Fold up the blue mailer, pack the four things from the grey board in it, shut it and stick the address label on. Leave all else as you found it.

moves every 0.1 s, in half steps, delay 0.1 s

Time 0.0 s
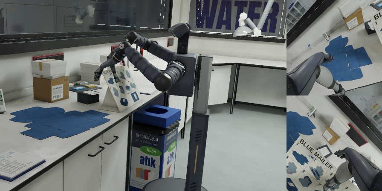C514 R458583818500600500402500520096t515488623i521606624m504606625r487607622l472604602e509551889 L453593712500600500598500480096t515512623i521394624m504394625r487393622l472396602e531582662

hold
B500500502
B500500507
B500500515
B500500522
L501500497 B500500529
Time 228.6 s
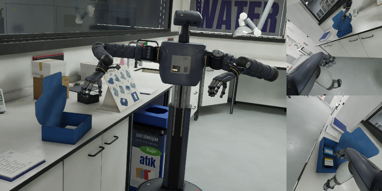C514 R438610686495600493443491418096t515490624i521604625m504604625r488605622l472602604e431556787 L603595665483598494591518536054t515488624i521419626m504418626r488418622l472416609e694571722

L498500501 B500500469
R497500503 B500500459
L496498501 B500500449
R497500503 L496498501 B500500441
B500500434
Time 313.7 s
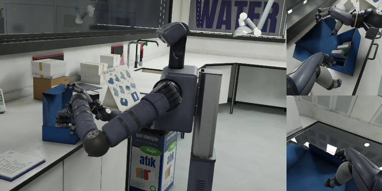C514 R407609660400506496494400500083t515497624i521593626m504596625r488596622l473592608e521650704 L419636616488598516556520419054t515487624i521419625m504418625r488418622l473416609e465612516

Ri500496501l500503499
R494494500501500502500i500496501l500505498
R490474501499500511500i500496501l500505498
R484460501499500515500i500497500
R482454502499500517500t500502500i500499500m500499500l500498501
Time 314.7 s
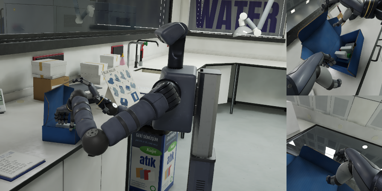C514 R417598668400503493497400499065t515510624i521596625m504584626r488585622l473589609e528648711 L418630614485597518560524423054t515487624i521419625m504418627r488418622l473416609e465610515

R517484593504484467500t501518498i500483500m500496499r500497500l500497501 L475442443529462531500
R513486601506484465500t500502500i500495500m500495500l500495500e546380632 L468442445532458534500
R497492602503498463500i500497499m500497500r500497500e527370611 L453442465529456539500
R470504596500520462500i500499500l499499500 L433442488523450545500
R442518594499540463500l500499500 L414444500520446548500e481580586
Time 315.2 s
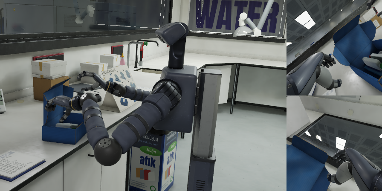C514 R420596694407534486466406495053t515514625i521583625m504582625r488582622l473584609e540624740 L407612602446579529568561460054t515487624i521419625m504418626r488418622l473416609e476615505

R422528592499554465500l500499500 L404446503520444550500e476578608
R440524563502542472500 L430460504514458538500
R476512524501518485500 L472482503506480519500
L496494501
R505498496501502502500 L504498501
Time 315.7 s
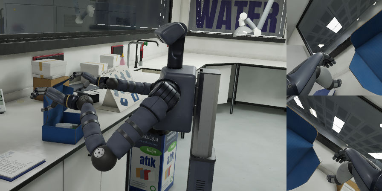C514 R407602712418555513445417509054t515513625i521581626m504581625r488582621l473584609e528611745 L389602602418555514554584491054t515487624i521419625m504418626r488418622l473416609e472630526

R499500496 L502500499
hold
hold
hold
R504498499
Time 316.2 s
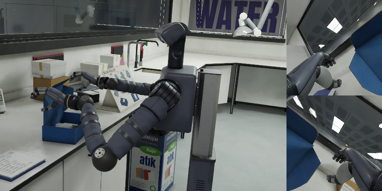C514 R407602711417555514446416509054t515513625i521581626m504581625r488582621l473584609e527611745 L389602602417555514554584491054t515487624i521419625m504418626r488418622l473416609e472631526

R504498499 L503500501
L501500502
hold
hold
R497502497499500498500 L497500503501500497500
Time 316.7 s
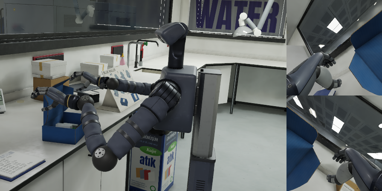C514 R407602711417555514446416509054t515513625i521581626m504581625r488582621l473584609e528611745 L390602603417555514554584491054t515487624i521419625m504418626r488418622l473416609e472631526

R473508481494498487500 L479508526502500487500
R449516464487498479500 L461516550505502477500
R456514455490498480500 L475516558505502477500
R483508453493498483500 L499510551503502482500m500501500
R502502461487494479500 L513502536505506475500e476484529
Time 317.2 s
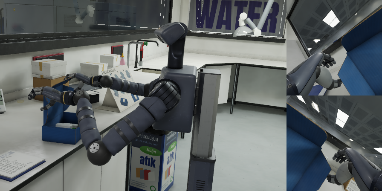C514 R400605704424565509437424514054t515513625i521581626m504581625r488582621l473584609e517612741 L385605611425565516564576493054t515487624i521419625m504418626r488418622l473416609e466630536

R507502468481490468500t500501500r500499500l500499500 L515500527507510464500t500499500i500501500r500501500l500501500e472472517
R500504473480486462500t501501500i500499500m500499500 L508504525508516458500t501499500m500501500
R491508473479480461500t501500500i500499500m500500501r500498500l500499500 L502510525507520456500r500502500l500501500
R490510476482476462500t502505500i500497500m500499500 L499510523506522458500t501494500i500503500m500502499l500501500
R493508477484474463500t502511499i500494499m500497499r500498500l500498500 L500508525504526461500t501500500i500501500m500501499r500502500l500502500
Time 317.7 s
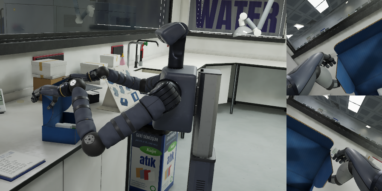C514 R400607694450586487414452514053t514513624i521580626m504581626r488581621l473583609e509605741 L388607621457585528586549486052t514487624i521420625m504420626r488420622l473417609e460624542

R495510477485470465500t502518498i500491499m500495499 L502508525503530463500t501495500i500503500m500502500
R496510474486468469500i500492499m500494499 L503510524502532466500t502491499i500505500m500503500
R497508472490470474500t502493501i500503501m500500501r500499500 L506510525501530470500t502486499i500507500m500504500r500506500l500506500
R500508468491474480500t502486502i500507501 L509506527502526479500t503488498i500506499m500504499r500507500l500507500
R502506479496484489500t502484501i501508501 L507504517501516489500t503492499i500504500m500504500r500507500l500507500
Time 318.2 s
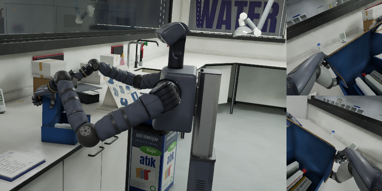C514 R400610687482593468403479493037t514523624i520573625m504577625r488579622l473581609e501598738 L390610628494593536590520462039t513479624i521425625m504424625r488424622l473422609e454616546

Rt503490500 Lt502497500r500505500l500505500
Ri501500500 Lt501500500r500504500
Ri500499500 Lt501500500i500502500l500502500
R503500501t503500500 L501500502t501500500i500501500
Rt504502501 Lt502500500
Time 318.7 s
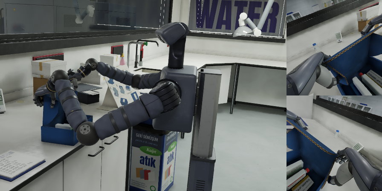C514 R400610685487593466402482488054t514510624i521578626m504578626r488579622l473581609e499598736 L391611629499593537589518457036t513478624i521427625m504427625r488431622l473429609e453615547

Rt504503501 Li500499500
R501500497t504504500 Lt502500500m500499500
R521506487502506514500t503505500 L513504489502504514500
R548514472507510534500t503505500 L534512475507508534500t502501501
R561516468508508544500t503505500e579524538 L545516471508506544500
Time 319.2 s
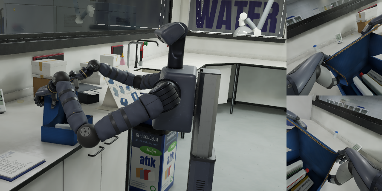C514 R403611684479593468404475491049t515514625i521578626m504578626r488579622l473581609e501599738 L392611628492592538586525456038t513479624i521426625m504426625r488431622l473429609e455616545

R553516477507502542500e572526528 L546518481510502543500i500501500l500501500
R542522487506500540500e564534515 L539522492508502539500t502499500m500501500
R533528492506500540500 L534528495508500537500
R531530492508500537500t502500500 L532532494508500537500
R532530490508500537500 L532534494508500539500
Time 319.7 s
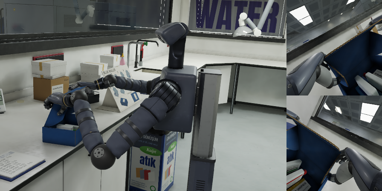C514 R413615680447581475418444490046t516517624i521578626m504578626r488579622l473581609e520608744 L402615624462581544571556457039t514480624i521426625m504427625r488431622l473430609e470632532

R530532490506500540500 L530536495508500539500t501499500
R527536491506498540500t501499500 L526540496508500539500
R523538493508498539500 L522540497508500539500
R521540493508500539500 L520542498508500537500
R514532498507502527500t502499500 L514532498504500526500
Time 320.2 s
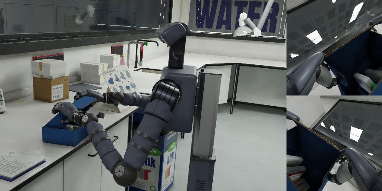C514 R421624678420556480446417483047t515517624i521578626m504578626r488579622l473581609e537628737 L409624623435556551543583463039t514480624i521426625m504427625r488431622l473430609e492646529

R507518502 L506518498502500512500
R501502508 L496502495t502499500
R501494516 L495494485
R505488528t500499500 L493488473
R510484537t498500500 L492486463
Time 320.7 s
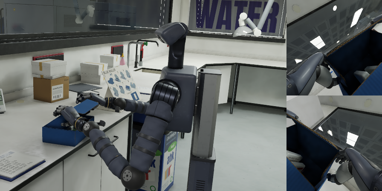C514 R422625681415550482453414482047t517516624i521578626m504578626r488579622l473581609e544637729 L410625620430550551536586464039t514480624i521426625m504427625r488432622l473430609e500650529

R507488527 L494490468
Lt500505500i500496500m500495500r500490500l500490500
R499500503 Lt500505500
L500500500i500496500
hold
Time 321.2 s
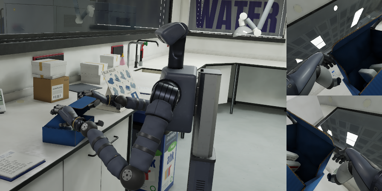C514 R423624685415550482453414482047t515516624i521578626m504578626r488579622l473581609e547634732 L408624615430550551535587464045t515483624i521423626m504424625r488424622l473422609e499647524

hold
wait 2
R501500502
hold
Li501501499
hold
